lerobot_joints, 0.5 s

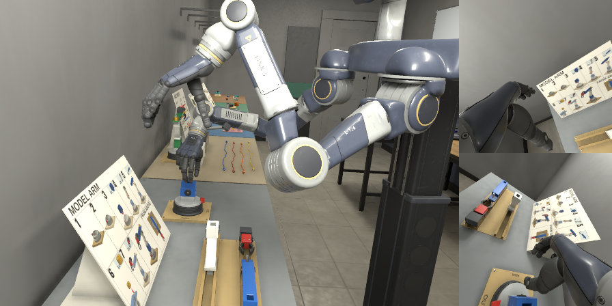R joints 56 53 -63 74 79 -83 -61, 522 -268 973, 0 -1 -100, 39 92 -1, 50, tips 15 14 125, 24 79 125, 7 79 126, -10 40 66, -21 39 59. L joints 21 73 -28 90 32 -116 23, 560 194 1244, 0 0 -100, -100 0 0, 96, tips 15 12 123, 21 -106 124, 4 -106 125, -13 -107 122, -28 -104 102. Torso joints 677. Base. Camera 537 948 1378, -11 -96 -25, -99 10 5
{"right_j1.pos": 55.9, "right_j2.pos": 53.4, "right_j3.pos": -63.0, "right_j4.pos": 74.4, "right_j5.pos": 78.5, "right_j6.pos": -82.5, "right_j7.pos": -61.1, "right_grip.pos": 52, "right_thumb_x.pos": 15.1, "right_thumb_y.pos": 14.2, "right_thumb_z.pos": 124.6, "right_index_x.pos": 24.0, "right_index_y.pos": 79.0, "right_index_z.pos": 125.3, "right_middle_x.pos": 6.6, "right_middle_y.pos": 79.4, "right_middle_z.pos": 125.6, "right_ring_x.pos": -10.2, "right_ring_y.pos": 40.1, "right_ring_z.pos": 66.2, "right_little_x.pos": -21.2, "right_little_y.pos": 39.4, "right_little_z.pos": 59.2, "left_j1.pos": 21.2, "left_j2.pos": 73.1, "left_j3.pos": -28.1, "left_j4.pos": 90.4, "left_j5.pos": 31.8, "left_j6.pos": -115.6, "left_j7.pos": 22.7, "left_grip.pos": 100, "left_thumb_x.pos": 15.0, "left_thumb_y.pos": 12.0, "left_thumb_z.pos": 123.1, "left_index_x.pos": 21.1, "left_index_y.pos": -105.7, "left_index_z.pos": 124.2, "left_middle_x.pos": 4.0, "left_middle_y.pos": -106.2, "left_middle_z.pos": 125.3, "left_ring_x.pos": -12.5, "left_ring_y.pos": -106.9, "left_ring_z.pos": 121.5, "left_little_x.pos": -28.1, "left_little_y.pos": -104.4, "left_little_z.pos": 102.2, "t1.pos": 677.2, "forward.pos": 0.0, "left.pos": 0.0, "turn_left.pos": 0.0}

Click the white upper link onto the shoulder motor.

{"right_j1.pos": 56.2, "right_j2.pos": 45.6, "right_j3.pos": -69.0, "right_j4.pos": 94.2, "right_j5.pos": 59.4, "right_j6.pos": -73.9, "right_j7.pos": -24.9, "right_grip.pos": 52, "right_thumb_x.pos": 15.1, "right_thumb_y.pos": 13.8, "right_thumb_z.pos": 124.6, "right_index_x.pos": 24.0, "right_index_y.pos": 78.8, "right_index_z.pos": 125.2, "right_middle_x.pos": 6.6, "right_middle_y.pos": 79.4, "right_middle_z.pos": 125.6, "right_ring_x.pos": -10.2, "right_ring_y.pos": 40.1, "right_ring_z.pos": 66.3, "right_little_x.pos": -21.6, "right_little_y.pos": 39.5, "right_little_z.pos": 58.4, "left_j1.pos": 21.2, "left_j2.pos": 73.1, "left_j3.pos": -28.1, "left_j4.pos": 90.4, "left_j5.pos": 31.8, "left_j6.pos": -115.6, "left_j7.pos": 22.7, "left_grip.pos": 100, "left_thumb_x.pos": 15.0, "left_thumb_y.pos": 12.0, "left_thumb_z.pos": 123.1, "left_index_x.pos": 21.1, "left_index_y.pos": -105.7, "left_index_z.pos": 124.2, "left_middle_x.pos": 4.0, "left_middle_y.pos": -106.2, "left_middle_z.pos": 125.3, "left_ring_x.pos": -12.5, "left_ring_y.pos": -106.9, "left_ring_z.pos": 121.5, "left_little_x.pos": -28.1, "left_little_y.pos": -104.4, "left_little_z.pos": 102.2, "t1.pos": 677.0, "forward.pos": 0.1, "left.pos": 0.0, "turn_left.pos": 0.0}
